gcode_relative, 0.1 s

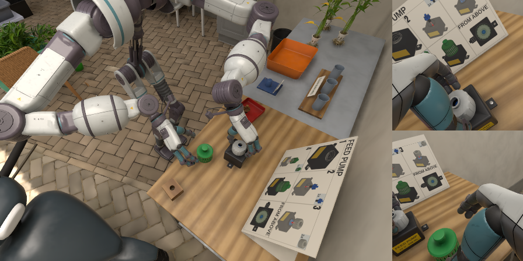R 549 -302 944, 52 43 -74, 64 -77 0, 109, tips 22 -7 153, 29 122 154, 6 122 154. L 711 -189 949, -1 -1 -100, -99 12 1, 66, tips 22 -15 153, 30 -102 155, 6 -102 155. Base. Camera 820 -619 1674, -35 44 -82, 81 58 -3

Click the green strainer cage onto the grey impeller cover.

T1 G91 G1 X0.0 Y0.0 Z0.0 A0.0 B0.0 C0.0 S109.1
T2 G91 G1 X0.8 Y0.0 Z-0.3 A0.0 B-0.1 C11.6 S66.5
